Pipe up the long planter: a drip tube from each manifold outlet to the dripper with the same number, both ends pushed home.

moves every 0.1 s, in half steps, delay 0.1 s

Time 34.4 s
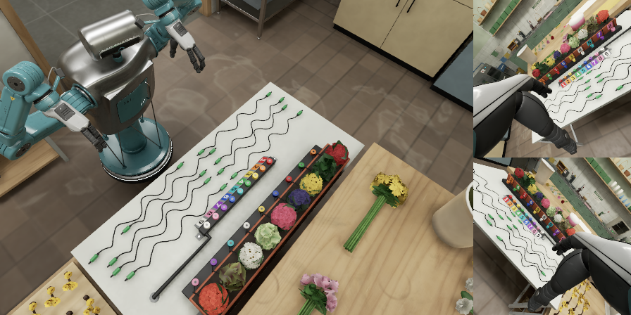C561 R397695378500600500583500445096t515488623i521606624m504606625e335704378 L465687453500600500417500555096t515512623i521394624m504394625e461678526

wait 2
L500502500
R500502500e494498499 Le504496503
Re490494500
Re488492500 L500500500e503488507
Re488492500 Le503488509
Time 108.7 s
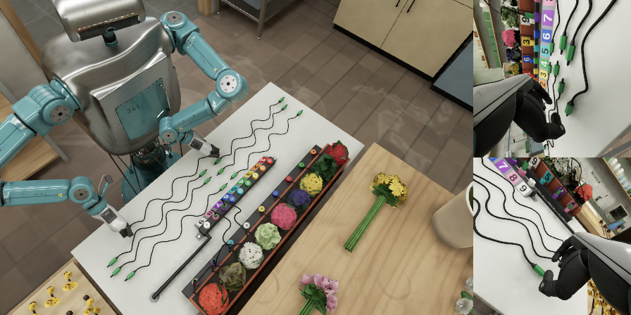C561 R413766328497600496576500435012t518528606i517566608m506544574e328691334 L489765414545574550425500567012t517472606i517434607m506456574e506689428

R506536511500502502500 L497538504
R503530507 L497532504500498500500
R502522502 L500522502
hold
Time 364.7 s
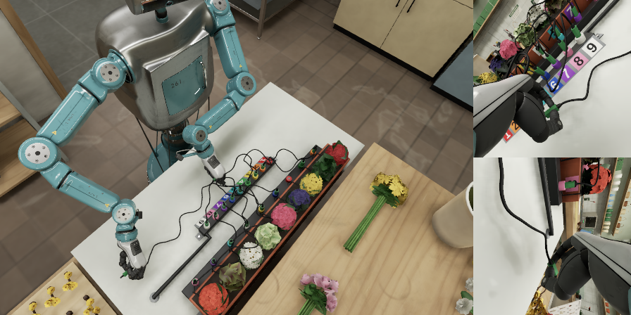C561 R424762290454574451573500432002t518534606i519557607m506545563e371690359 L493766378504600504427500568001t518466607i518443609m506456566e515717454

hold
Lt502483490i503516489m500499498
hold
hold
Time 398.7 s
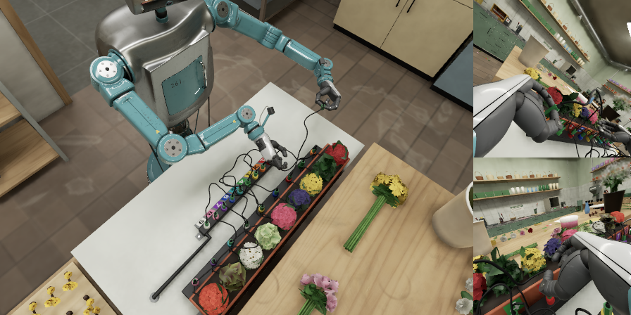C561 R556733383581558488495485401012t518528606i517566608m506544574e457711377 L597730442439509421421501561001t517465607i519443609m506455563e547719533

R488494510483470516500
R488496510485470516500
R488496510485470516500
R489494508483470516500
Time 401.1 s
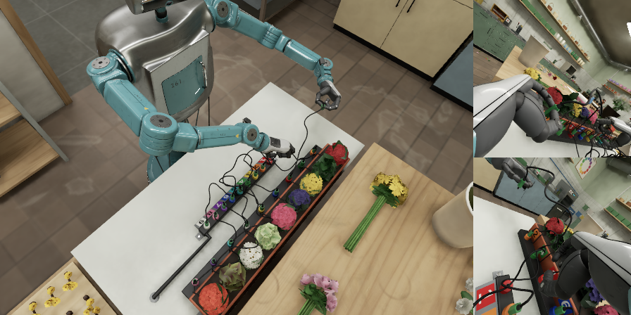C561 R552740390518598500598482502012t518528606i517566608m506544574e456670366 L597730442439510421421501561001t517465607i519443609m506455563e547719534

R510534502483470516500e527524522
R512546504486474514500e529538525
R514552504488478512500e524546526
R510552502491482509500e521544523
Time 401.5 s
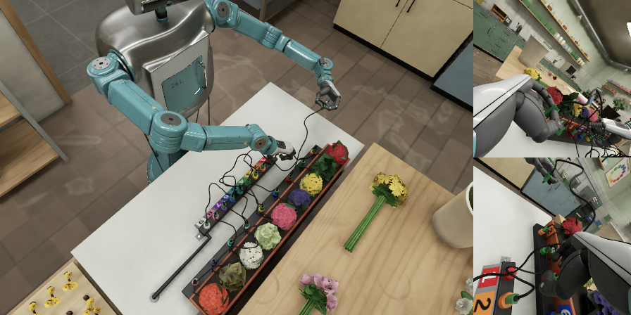C561 R554747390508599492597494523012t518528606i517566608m506544574e461675371 L597730442439510421421501561001t517465607i519443609m506455563e548720534

R508544501493486505500e517536521
R504528501495492503500
R502510500
hold
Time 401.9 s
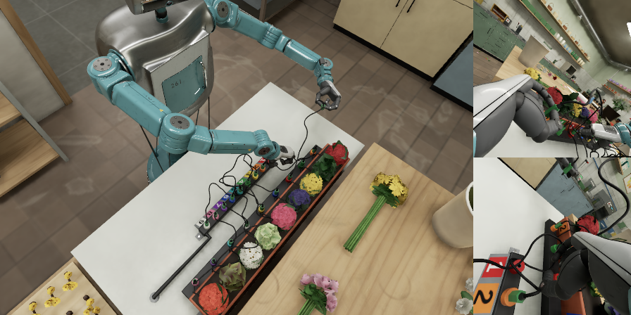C561 R556756390504599487594500534012t518528606i517566608m506544574e465683375 L597730442439510421421501561001t517465607i519443609m506455563e547719534

hold
R505508495500494500500
R507518491500490500500
R507528493500490500500
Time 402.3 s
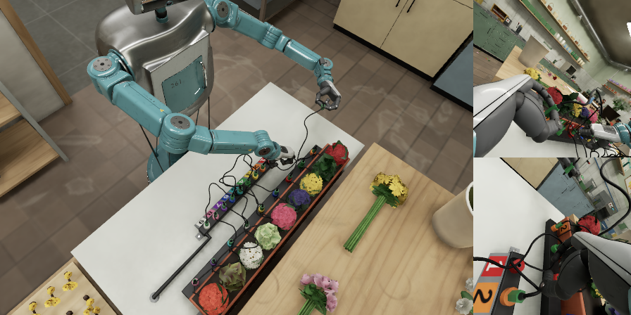C561 R556756390504599487594500535012t518528606i517566608m506544574e465684375 L597730442439510421421501561001t517465607i519443609m506455563e547719534

R505532495
R502534498500498500500
R500530500
R500518498
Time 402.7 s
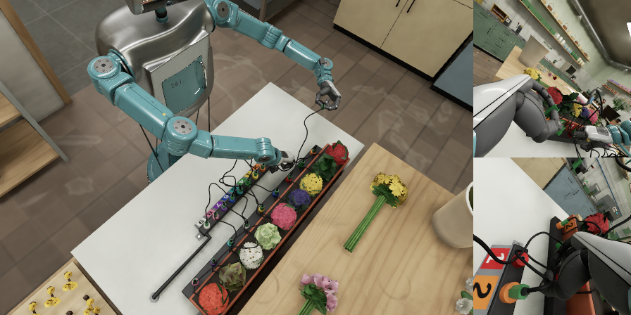C561 R557763389505599488592500540012t518528606i517566608m506544574e466691378 L597730442439510421421501561001t517465607i519443609m506455563e547719534

hold
R500500500
Ri500499500
hold
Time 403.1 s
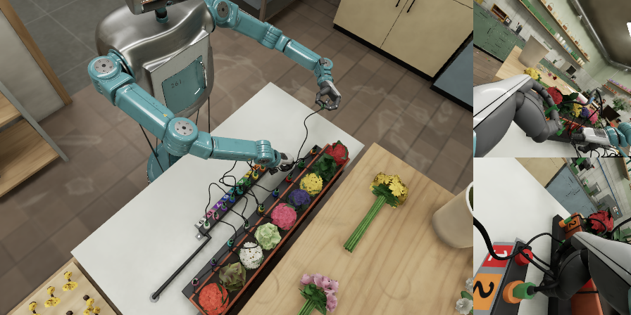C561 R557765388505599488592500540012t518528606i517566608m506544574e466693379 L597730442439510421421501561001t517465607i519443609m506455563e547719534

R500502500t500502500i500497500
R500506500t500505500i501495500
R500510500
Ri501495500
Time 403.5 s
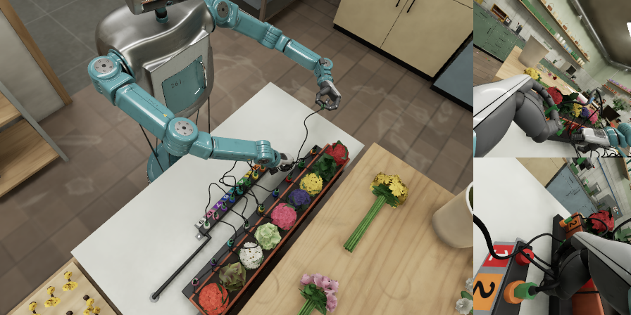C561 R557766388505599487592500540007t518531606i518563608m506544574e466693379 L597730442439510421421501561001t517465607i519443609m506455563e547719534

Rt500502500i500495500
Ri500495500
Rt500502500i500495500
Rt500503500i501495500
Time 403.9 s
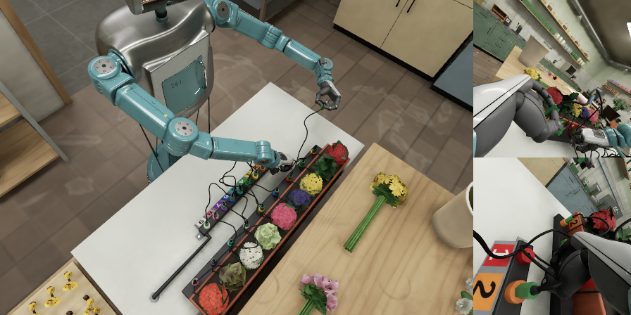C561 R557766388505599487592500540002t518534606i518557608m506544574e466694379 L597730442439510421421501561001t517465607i519443609m506455563e547719534

Rt500503500i501495500
Rt500503500i501495499
R500498500t500503500i500495499
R500488500t500503500i500495499
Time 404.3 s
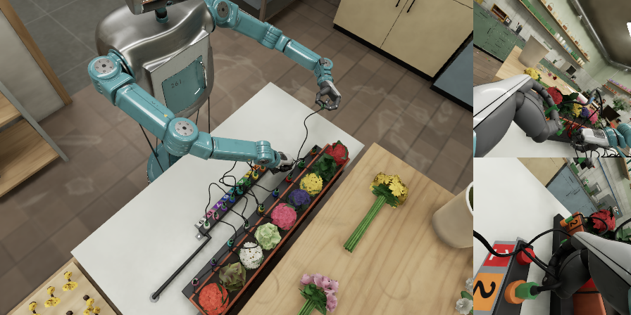C561 R557766388505599487592500540000t518537607i519552608m506544574e466694379 L597730442439510421421501561001t517465607i519443609m506455563e547719534

R500476500t500504500
R500468500t500505499
R500466498t500504497i501496497
R497468493t501511493i502490492m500500498
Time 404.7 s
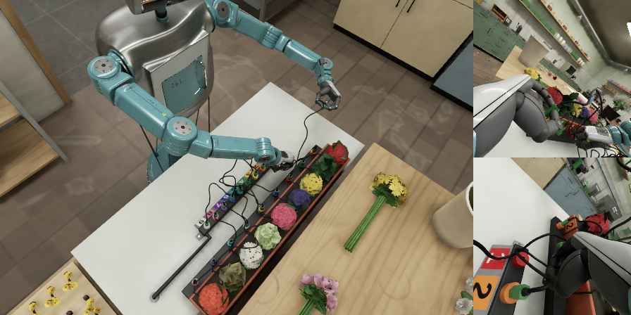C561 R557761389505599487592500540000t518538608i519551609m506544574e466691378 L597730442439510421421501561001t517465607i519443609m506455563e547719534

R494472487t502517489i504485488m500500497e492474487
R489484478498504500500t502519488i504483487m500500497
R486494470496506497500m500500497
R485502467498506498500m500500497
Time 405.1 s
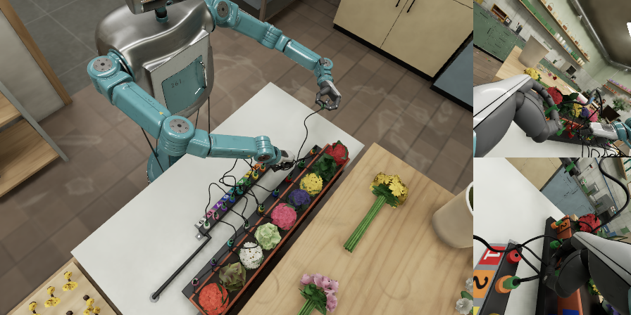C561 R555756385505599486593500538000t518538607i519551608m506544571e464686375 L597730442439509421421501561001t517465607i519443609m506455563e547719533

R485502465498506500500m500500497
R485504469498504500500m500500497
R486502472498504500500m500500497
R491502482m500500497
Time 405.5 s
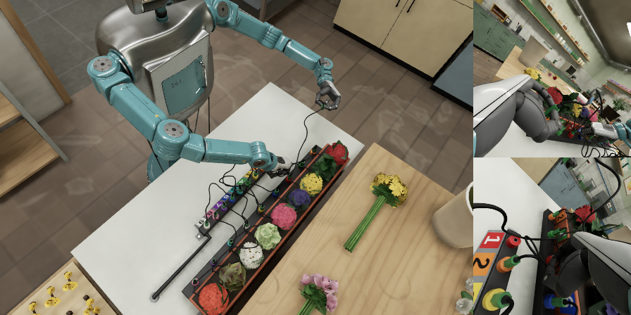C561 R552757378506599485594500535000t518538607i519550608m506544568e461685371 L597730442439509421421501561001t517465607i519443609m506455563e547719533

R497500493498502500500m500500497
Rm500500497
Rm500501498
hold
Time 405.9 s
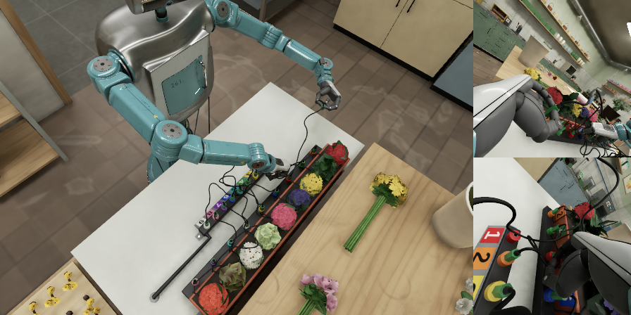C561 R551757377506598484594500533000t518538607i519550608m506544564e460684369 L597730442439509421421501561001t517465607i519443609m506455563e547719533

Rm500501499
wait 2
R496496499 L491502495502498500500
R488490496502500500500 L474504486502492500500
R483486493502502500500 L453506477504486499500
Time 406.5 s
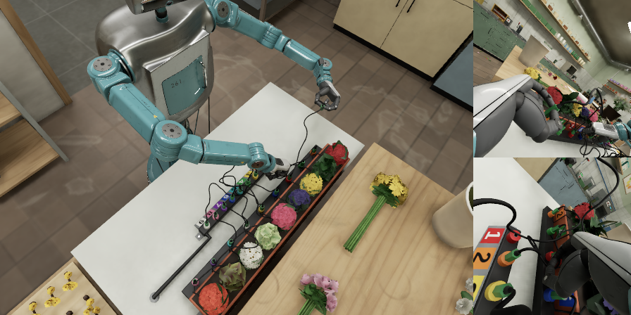C561 R551756376506599484594500533000t518538607i519550608m506545563e459684369 L596730441440510420420501560001t517465607i519443609m506455563e547719534

R483484493502502500500 L432506467507482497500
R483484493502502500500 L422510458508480499500
R483484493502502502500 L419514451508478499500
R485484494502502502500 L421518447506480499500
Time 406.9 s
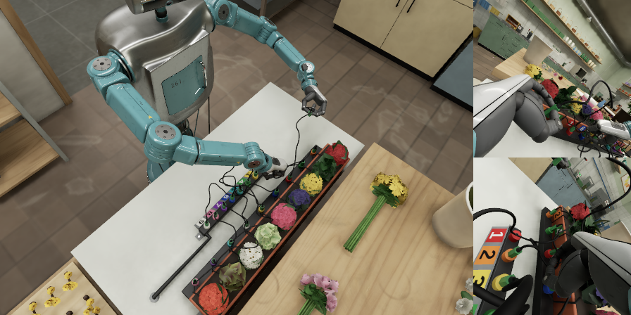C561 R547753375505599485595500532000t518538607i519550608m506545563e456681366 L582732433452515414413499549001t517465607i519443609m506455563e542720544

R485486494 L429522449504482499500
R483486493502502500500 L441526448504486499500
R483484493502502500500e486480488 L449528450504488499500e532480462
R489488494 L455534451504490499500
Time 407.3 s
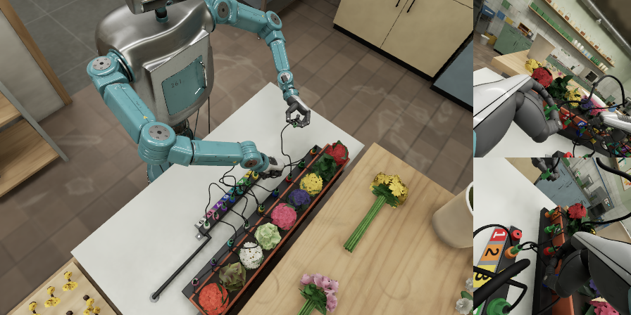C561 R544750374504599486595500531000t518538607i519550608m506545563e453678363 L568737422463519409407498538001t517465607i519443609m506455563e547714543

R494494499502500500500 L459538449504492499500
R498500500 L464536448504494499500
L462536448504494501500
L465532454502494500500
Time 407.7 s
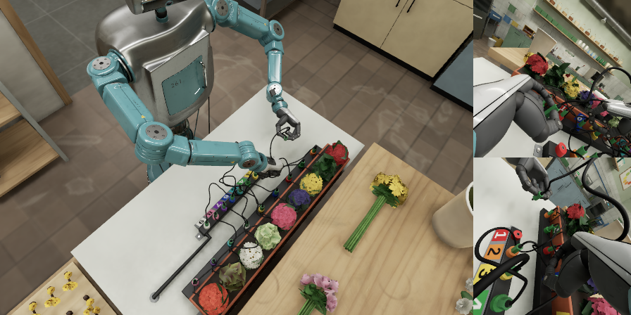C561 R543749373504599487595500530000t518538607i519550608m506545563e451676362 L559745411468521408405498532001t517465607i519443609m506455563e549717533

L473526463502494498500
L483518477
L494508489
hold
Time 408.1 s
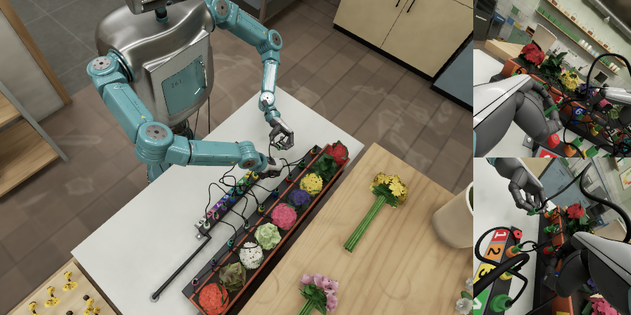C561 R543749373504599487595500530000t518538607i519551608m506545563e451677362 L554750404471523407404498529001t517465607i519443609m506455563e547723525

hold
hold
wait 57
L490502488
L477506476
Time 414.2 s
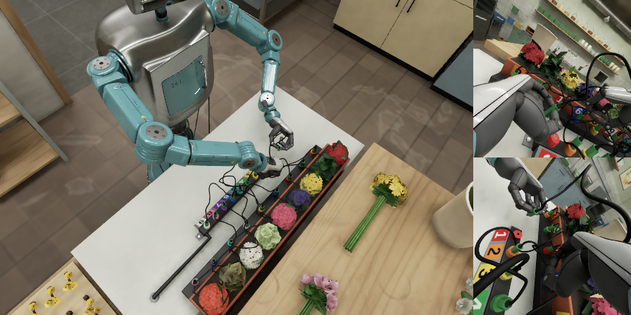C561 R543749373504599487595500530000t518538607i519550608m506545563e451677362 L554750404471523407404498529001t517465607i519443609m506455563e547723525

L470510469
L469512467
L474514470
L479516477
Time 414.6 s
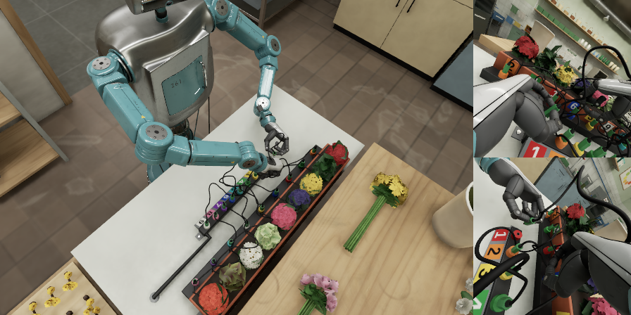C561 R543749373504599487595500530000t518538607i519550608m506545563e451677362 L549752398471522407404498529001t517465607i519443609m506455563e546726519

L488512488
hold
L500500500
hold
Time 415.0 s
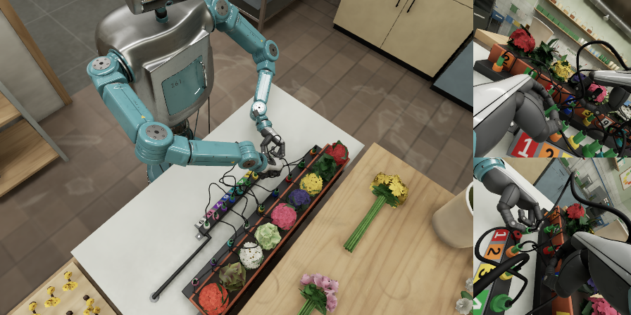C561 R543749373504599487595500530000t518538607i519550608m506545563e451677362 L546754394471522407404498529001t517465607i519443609m506455563e544728515

hold
hold
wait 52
L500504500
L500510500
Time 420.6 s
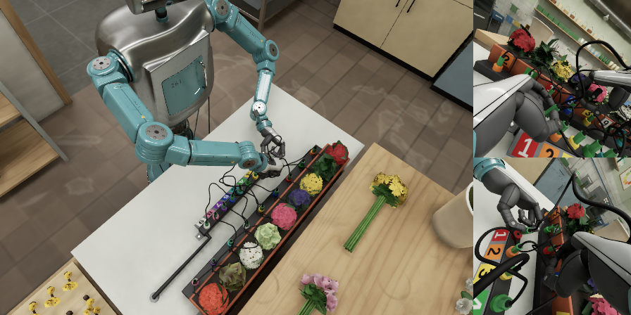C561 R543749373504599487595500530000t518538607i519550608m506545563e451677362 L546754394471523407404498529001t517465607i519443609m506455563e544728515

L500514500
L500514500
L501512504
L503510509
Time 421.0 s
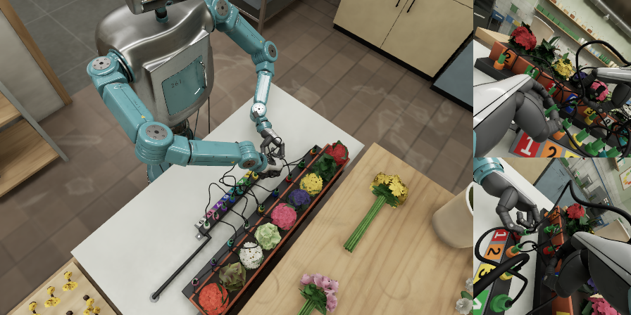C561 R543749373504599487595500530000t518538607i519550608m506545563e451677362 L546756394471523407404498529001t517465607i519443609m506455563e543730515

L504512515
L507518517
L507520517
L505522517
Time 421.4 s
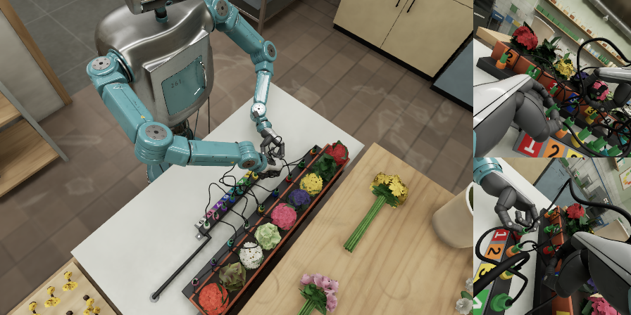C561 R542749373504599487595500530000t518538607i519550608m506545563e451677362 L546757396471522407404499529002t519466607i519443609m506455563e542730517

hold
L503516509
hold
L501514508
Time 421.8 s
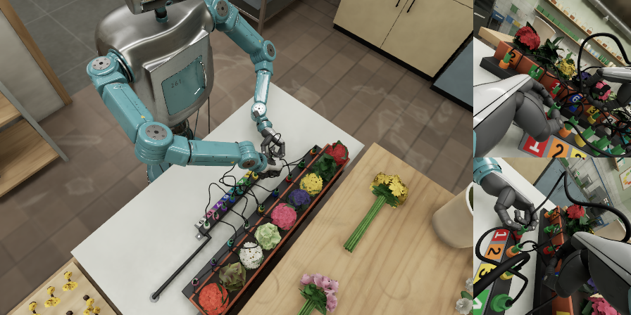C561 R542749373504599487595500530000t518538607i519550608m506545563e451677362 L547758397471522407404499529002t520466607i519443609m506455563e541731518

hold
hold
hold
hold
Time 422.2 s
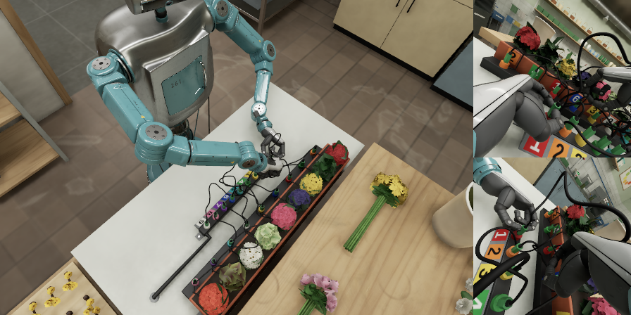C561 R542749373504599487595500530000t518538607i519550608m506545563e451677362 L547758397471522407404499529002t520466607i519443609m506455563e541731518

hold
L502508502t499485491i502514491m500500499
L500504500500500500500t499494497i500506497m500500499
L500504500t500501500i501500500m500500501
L500504500i500499500m500500501
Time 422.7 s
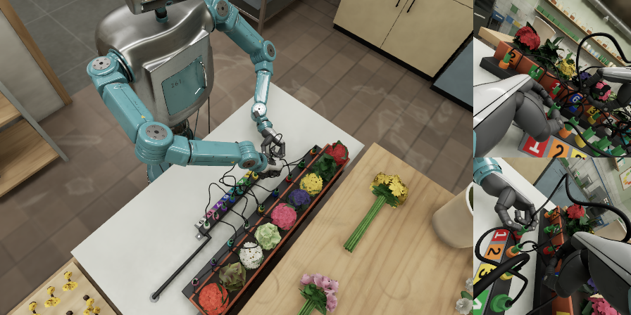C561 R543749373504599487595500530000t518538607i519550608m506545563e451677362 L547758397471521407404499529002t520466607i519443609m506455563e541731518

L498494500t500502500i500498500
L498480498t500503500i500497500
L499474496500500498500t500505501i500493500m500500501
L497476495t499503499m500501505
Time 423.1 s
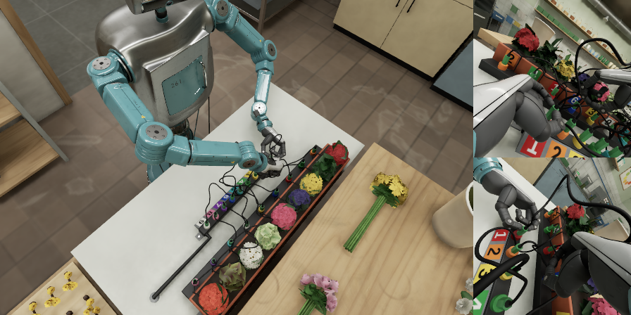C561 R543749373504599487595500530000t518538607i519550608m506545563e451677362 L547756397471522407404499529006t520469607i519441609m506455564e542730518

L498484498500500498500t498500499i499497499m500502507
Lm500501507
Lm500500505
Lt499499500m500500504
